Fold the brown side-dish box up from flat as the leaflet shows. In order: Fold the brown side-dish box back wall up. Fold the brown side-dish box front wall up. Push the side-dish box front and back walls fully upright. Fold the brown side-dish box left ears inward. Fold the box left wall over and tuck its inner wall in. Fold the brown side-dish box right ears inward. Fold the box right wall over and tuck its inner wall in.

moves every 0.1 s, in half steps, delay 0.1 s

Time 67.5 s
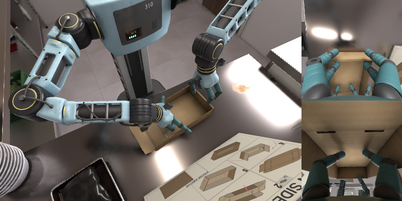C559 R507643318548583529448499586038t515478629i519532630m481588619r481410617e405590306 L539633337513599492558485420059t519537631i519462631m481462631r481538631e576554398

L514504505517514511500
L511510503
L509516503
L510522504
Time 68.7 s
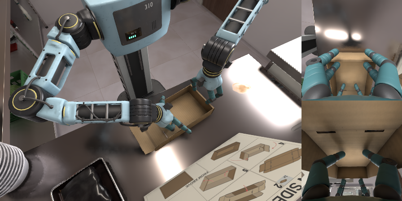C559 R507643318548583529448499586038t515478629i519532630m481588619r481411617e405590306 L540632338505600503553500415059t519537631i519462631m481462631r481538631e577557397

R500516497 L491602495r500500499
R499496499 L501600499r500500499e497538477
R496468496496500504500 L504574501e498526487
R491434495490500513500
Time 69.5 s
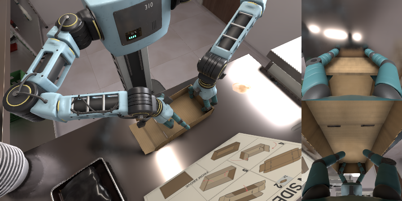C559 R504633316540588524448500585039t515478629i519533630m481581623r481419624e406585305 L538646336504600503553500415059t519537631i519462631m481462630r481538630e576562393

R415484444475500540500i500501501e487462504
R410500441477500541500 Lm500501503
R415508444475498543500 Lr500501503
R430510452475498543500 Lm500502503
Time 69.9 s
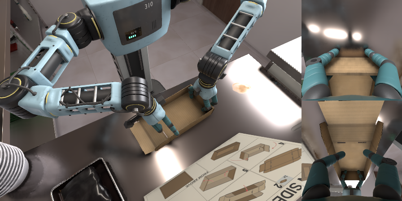C559 R490629307519598511448501585040t515478629i519534631m481580624r481419624e403578306 L538645336504600502553500415059t519537631i519462631m481462630r481538630e576562393

R448508464478498537500
hold
hold
hold
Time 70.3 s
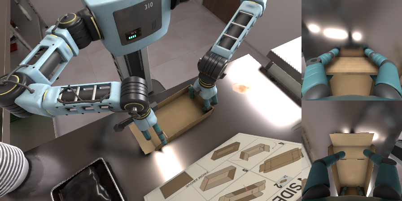C559 R482630302503600501447501585040t515478629i519534631m481580624r481419624e404577305 L538645336503600502553500415059t519537631i519462631m481462631r481538631e576562393

hold
hold
R499510496508500489500
R497518494516500474500
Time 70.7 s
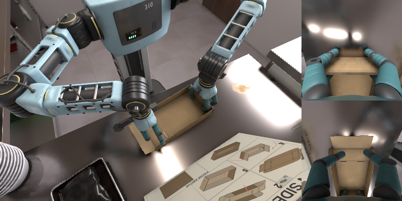C559 R481630301501600500447500585040t515478629i519534631m481580624r481419624e405576305 L538645336503600502553500415059t519537631i519462631m481462631r481537631e576562393

R494528494525500463500
R493536493527500457500
R493540493527500457500
R493542490526502456500
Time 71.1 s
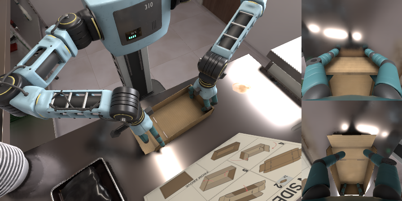C559 R481634301518598512447500585040t515478629i519534631m481580624r481419624e395581309 L538645336503600502553500415059t519537631i519462631m481462631r481537631e576562393

R491542492527502454500
R493542490526502456500
R494536492523500461500
R496530493518500470500
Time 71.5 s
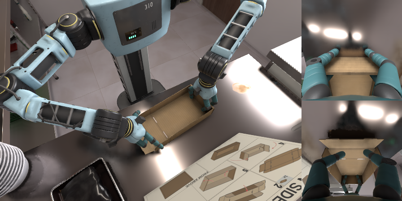C559 R480639301538589524447500585040t515478629i519534631m481580624r481419624e388584313 L538645336503600502553500415059t519537631i519462631m481462631r481538631e576562393

R497520494511500480500
hold
Ri500500501
R501504499501502499500
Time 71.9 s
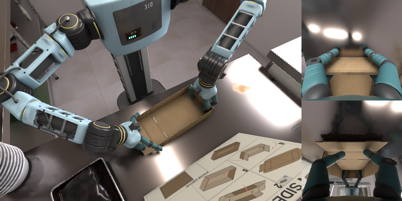C559 R480642300549581531447500585041t515478629i519534631m481580624r481419624e385586315 L538645336503600502553500415059t519537631i519462631m481462631r481538631e576562393

Ri500499501
hold
hold
Rt504488502i500501500m500489506r500510505 Lr500501501
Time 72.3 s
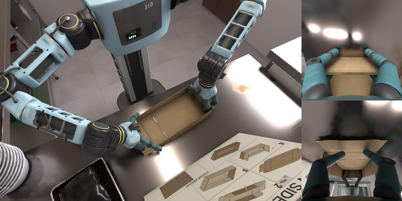C559 R479642300550581531447500585040t515478629i519534632m481580624r481419624e384587315 L538645336504600502553500415059t519537631i519462631m481463631r481538631e576562393

R503502497i500502500r500509505
Rt503490502m500483508r500515508
Ri500500499m500482507r500518507
Rm500482506r500518507
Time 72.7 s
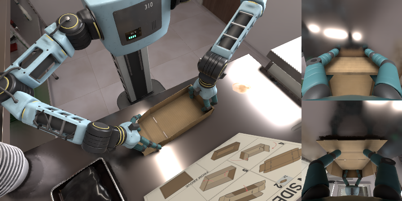C559 R480642300550581531448500585051t518467631i519534632m481571629r481427628e384587315 L538645336503600502553500415059t519537631i519462631m481462631r481538631e576562393

Rm500482505r500518506
Rm500482504r500518504
Rm500484503r500515503
Rm499490501r499509501
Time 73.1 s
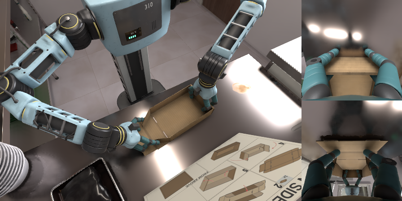C559 R480642300550581531448500585052t518466631i519534631m481552635r481446635e384587315 L538645336503600502553500415059t519537631i519462631m481463631r481538631e576562393

Rm500494500r500505500 Lm500501502
Ri500499501m500496500r500503500
Rm500494500r500503500
Rm500492500r500505500
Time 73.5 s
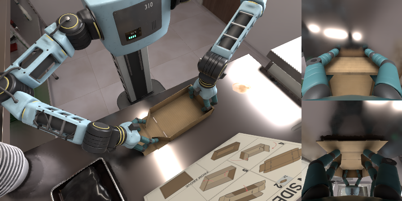C559 R480642300550581531448500585052t518466631i519534631m481543636r481454636e384587315 L538645336503600502553500415059t519537631i519462631m481463631r481538631e576562393

Ri500499501m500491500r500508501 Lr500500501
Rm500491500r500509501
R506502500499500501500t500503499i500495499m500510498r500490497
R520504511493498513500t500513497i500480495m500503498r500500498e520492485
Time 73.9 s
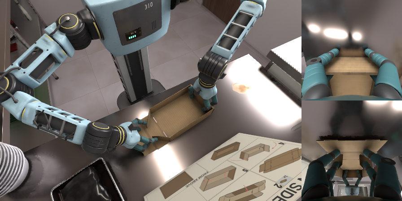C559 R479642300550581531448500585052t518466631i519534632m481535637r481460637e384587315 L538645336503600502553500415059t519537631i519462631m481463631r481538631e576562393

R540504522485498527500t500524493i500464487m500483496r500521497
R564500537478500537500t500529489i500457479m500462491r500542492
R584496548474500542500t500485503i500519503m500507497r500494497
R592490552471502544500t500475506m500514496r500489495
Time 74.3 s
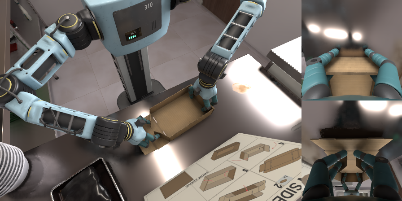C559 R484643303541587527447499585001t519488625i519504623m481525634r481473635e390585312 L538645336503600503553500415059t519537631i519462631m481462631r481538631e576562393

R589488552471500542500m500525497r500478496
R564490537478502532500m500515496r500488495
R539494520m500510497r500492497
hold
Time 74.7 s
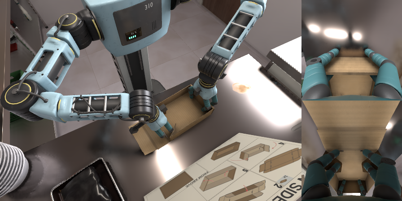C559 R496641310521597513447500585055t518463631i519535631m481540630r481461630e408583304 L538645336503600503553500415059t519537631i519462631m481462631r481537631e576562393

Rm500502500r500498500 Lr500501502
Rm500500501
R500502497m500498501r500501501 Lm500501501
R487500490497498506500m500496502r500502502
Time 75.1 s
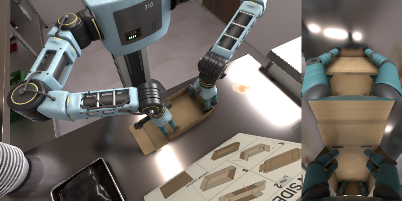C559 R498641311518598510448501585058t518463631i519537631m481544629r481457629e412582304 L538645336503600502553500415059t519537631i519462631m481462631r481537631e576562393

R471498481493498513500m500496502r500503502
R450496468489500520500m500496502r500504502e484480502
R436494457488500521500m500496501
R436494457486500523500r500503501
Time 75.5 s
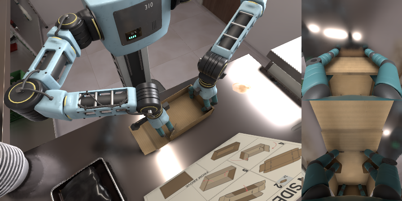C559 R493640308512599507447500585058t518463631i519537631m481540631r481461631e411581304 L538645336503600502553500415059t519537631i519462631m481462631r481537631e576562393

R446496464486500523500
R466498475r500501500
R483500486495500511500 Lm500502502
hold
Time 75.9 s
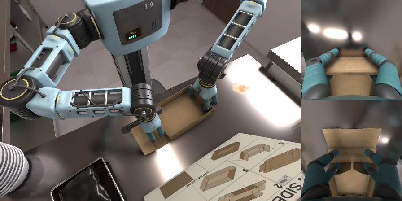C559 R485640303502600500447501585058t518463631i519537631m481538631r481463631e408579304 L538645336504600502553500415059t519537631i519462631m481462631r481537631e576562393

hold
hold
hold
R483494486
R461488474
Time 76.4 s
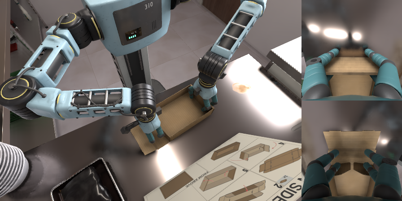C559 R484640303500600500447500585058t518463631i519537631m481538631r481463631e408579304 L538645336503600502553500415059t519537631i519462631m481462631r481537631e576562393

R431486456
R411492445
R401508438
R405526440
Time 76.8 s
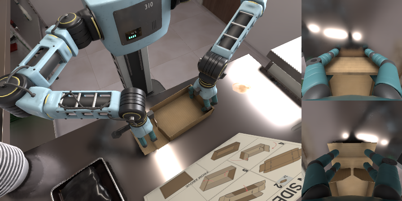C559 R476638298500600500447500585058t518463631i519537631m481538631r481463631e400579307 L538645336503600502553500415059t519537631i519462631m481462631r481537631e576562393

R430544455
R460552472
R486544489e492504503
R500528497
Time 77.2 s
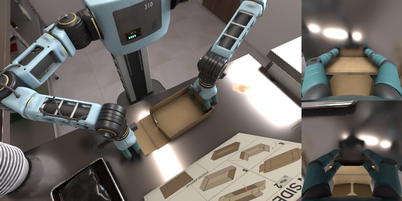C559 R464643290501600500447500585058t518463631i519537631m481538631r481463631e391581311 L538645336504600502553500415059t519537631i519462631m481463631r481538631e576562393

R509512503
R514502505500500500500 Lr500501501
R517492508504500493500
R517484508510500484500
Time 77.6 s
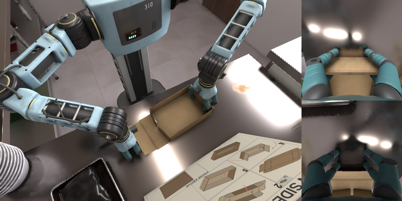C559 R464646290500600500447500585058t518463631i519537631m481538631r481463631e391580311 L538645336503600502553500415059t519537631i519462631m481462631r481538631e576562393

R521478509511500480500
R524480512512500481500
R531492516505500491500
R539508520500500503500
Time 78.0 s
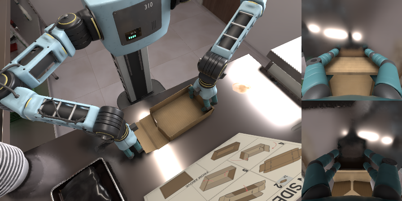C559 R467643292509600505447501585058t518463631i519537631m481538631r481463631e390580311 L538645336503600502553500415059t519537631i519462631m481463631r481538631e576562393

R540520522492500514500
R540526522489500520500r500499500
R534522519489500517500
R530516515495500509500
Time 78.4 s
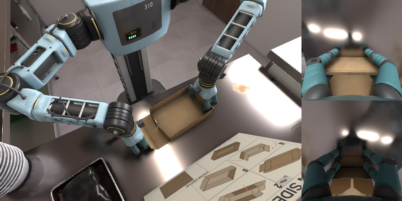C559 R472644295505600503447500585058t518463631i519537631m481538631r481463631e395581309 L538645336503600502553500415059t519537631i519462631m481463631r481538631e576562393

R521502509504500493500
R516490507514500480500
R516478507521500467500
R520472511525500460500
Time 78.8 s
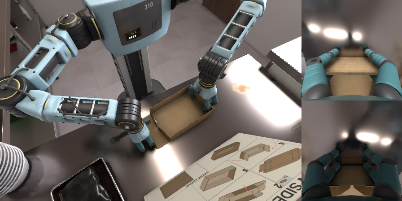C559 R475645298506600504447500585058t518463631i519537631m481538631r481462631e397581308 L538645336503600502553500415059t519537631i519462631m481463631r481538631e576562393

R530472515526500456500
R539474520527500454500r500501500 Lm500501502
R546478525527500457500
R547484526526500458500 Lr500500502
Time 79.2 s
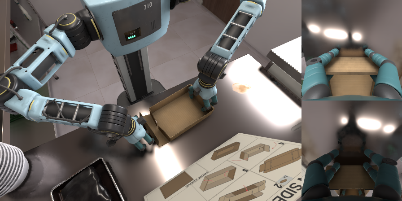C559 R479640300528594517447500585058t518463631i519537631m481537631r481462631e391583311 L538645336504600503553500415059t519537631i519462631m481463631r481538631e576562393

R540474519525500460500
R530466515523500461500r500500501
R520470508518500470500
Re487498507
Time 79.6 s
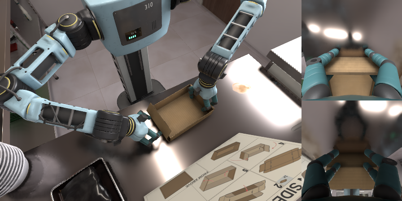C559 R485637304545585528447500585058t518463631i519537631m481538631r481463631e389584312 L538645336503600502553500415059t519537631i519462631m481462631r481537631e576562393

hold
Lm500501501
hold
hold
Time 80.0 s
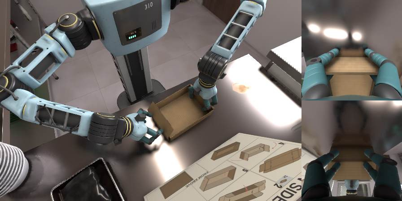C559 R486634304551580532447500585058t518463631i519537631m481537631r481462632e387584313 L538645336503600502553500415059t519537631i519462631m481462631r481538631e576562393

R517498508r500500499
R530498515500500503500
R540504522495500511500 Lr500501501
R541514520486500520500
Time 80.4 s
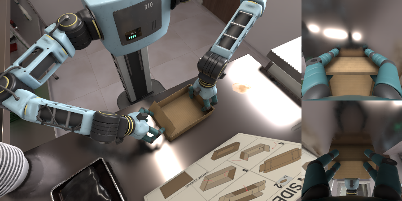C559 R488634306551580532447500585058t518463631i519537631m481537631r481463631e388584313 L538645336504600502553500415059t519537631i519462631m481462631r481538631e576562393

R536522518476502524500
R530526512467502526500
R521522504461506521500e532480484 Lm500501502r500500501
R514512500458508515500
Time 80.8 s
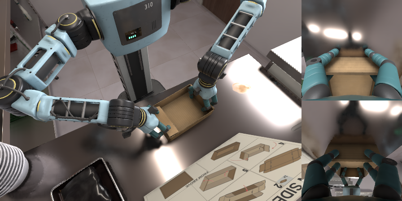C559 R493636308541589521447504585058t518463631i519537631m481538631r481463631e395583309 L538645336504600502553500415059t519537631i519462631m481463631r481538631e576562393

R508504500458508509500
R507502498459508508500
R506502500461508506500
R506502497462510505500
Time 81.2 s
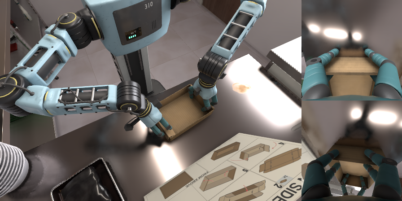C559 R494637308536593500450519584058t519463631i519537631m481538631r481463631e398580307 L538645336503600502553500415059t519537631i519462631m481462631r481538631e576562393

R504502499463512504500
R504502499463514501500
R503502500465514499500
R503504500465516499500
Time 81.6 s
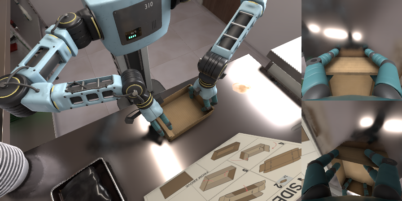C559 R495637308534592479455535582058t519463631i519537631m481538631r481462631e401579306 L538645336503600502553500415059t519537631i519462631m481462631r481538631e576562393

R501504501465516499500
R503506500466518498500
R499508499466520492500
R493510496467526488500 Lr500500502
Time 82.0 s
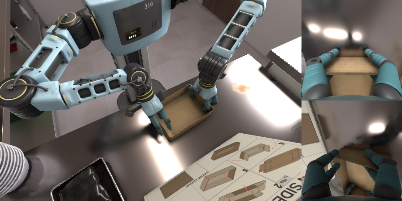C559 R494637307532586460462550578058t519463631i519537631m481537631r481462631e405580305 L538645336503600502553500415059t519537631i519462631m481462631r481538631e576562393

R490510496467528482500
R489510495467528482500
R489508495472514489500 Lm500501502
R487504490477500500500
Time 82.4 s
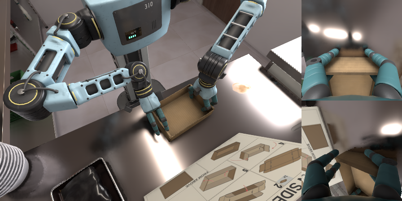C559 R493638307532574441478566572058t519463631i519537631m481537631r481462631e409583304 L538645336503600502553500415059t519537631i519462631m481462631r481538631e576562393

R490502487486490512500
R491500486493486516500e492482500
R494500486497488514500
hold
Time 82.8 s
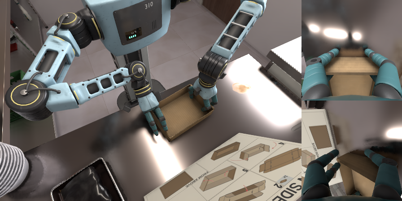C559 R492638306532571437473570566058t519463631i519537631m481539631r481462631e409583304 L538645336503600502553500415059t519537631i519462631m481462631r481538631e576562393

hold
R497502494503498506500m500497500
R498508490512500511500m500496500
R501514487524500518500
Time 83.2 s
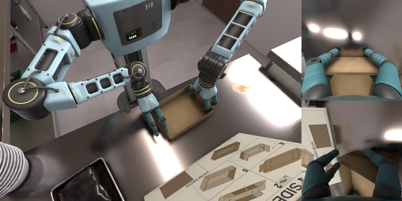C559 R491638305531572438470569565058t519463631i519537631m481540631r481462631e409582304 L538645336503600502553500415059t519537631i519462631m481462631r481537631e576562393

R501518484534500522500m500496500
R503520483539500523500m500496500 Lr500500501
R501524484531500519500r500501501 Lr500500501
R501530487523500514500r500504501
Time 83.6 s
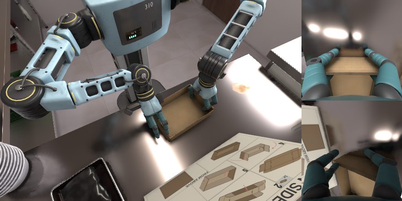C559 R492640304524583449465556575058t519463631i519537631m481538631r481457630e409580304 L538645336503600502553500415059t519537631i519462631m481463631r481538631e576562393

Rr500509502
Rr500514503 Lm500499502
Rr500517503 Lr500498501
Rr500520503 Lm500498502
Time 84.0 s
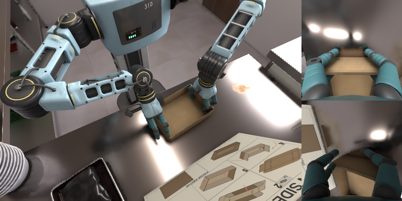C559 R492641304522585453465552578058t519463631i519537631m481537631r481450629e409580304 L538645337503600502553500415059t519537631i519462631m481464631r481539631e576562393

Rr500523502
Rm500499500r500525502 Lr500497501
Rr500527502 Lm500497502
R500520492r500529501 Lr500496501
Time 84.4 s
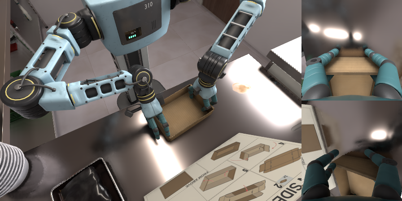C559 R492640304523585452465553577058t519463631i519537631m481537631r481452630e409580304 L538645337503600502553500415059t519537631i519462631m481464631r481539631e576562393

R504510499501500504500r500530500 Lr500496500
R509496505496502501500r500531499 Lm500496501
R509490508493502499500r500532498 Lr500496500
R507488513493500499500r500531497 Lr500496501
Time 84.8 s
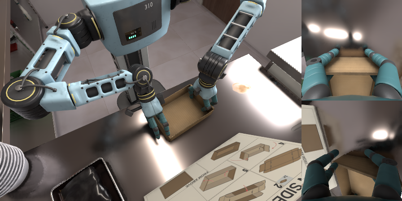C559 R492639304523583450466555576058t519463631i519537631m481537631r481458632e410580304 L538645336503600503553500415059t519537631i519462631m481462631r481537631e576562393

R504490513m500500499r500528496 Lm500498502
R502496507m500501500r500521496 Lm500499502
Rr500515497 Lr500499502
Rr500492501 Lm500499502
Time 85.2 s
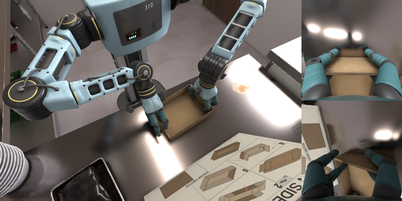C559 R493638306524582447467558574058t519463631i519537631m481537631r481483629e412580304 L538645336503600502553500415059t519537631i519462631m481461631r481536630e576562393

Rr500483502 Lm500500502
Rr500480502
Rr500485501 Lr500499502
R501496499510500507500r500491500 Lm500500502
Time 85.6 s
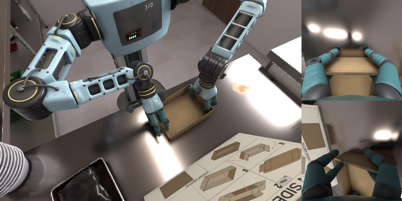C559 R493638306524582448466557575058t519463631i519537631m481537631r481469631e412579304 L538645336503600502553500415059t519537631i519462631m481461631r481537631e576562393

R499492499520498514500 Lr500499502
R499486499530498521500 Lm500500502
R499484499534496522500 Lr500500502
R501484499537496522500 Lm500501502
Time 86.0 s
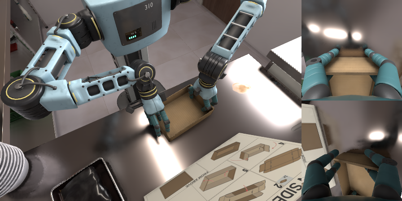C559 R492636306517589458461545580058t519463631i519537631m481537631r481463631e412577304 L538645336503600502553500415059t519537631i519462631m481462631r481537631e576562393

R501482499537496522500
R500484500539496523500
R499484501537496525500
R496486501537496525500e527488498
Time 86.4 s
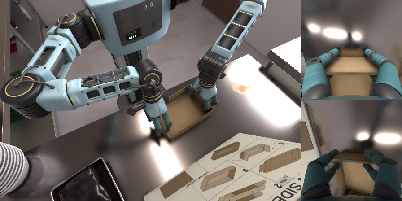C559 R492634307508596475456526586058t519463631i519537631m481537631r481462631e414576304 L538645336503600502553500415059t519537631i519462631m481462631r481537631e576562393

R496486501536494523500
R491492495529490519500 Lr500500501
R487498490523488514500
R488506489513488507500 Lm500501502
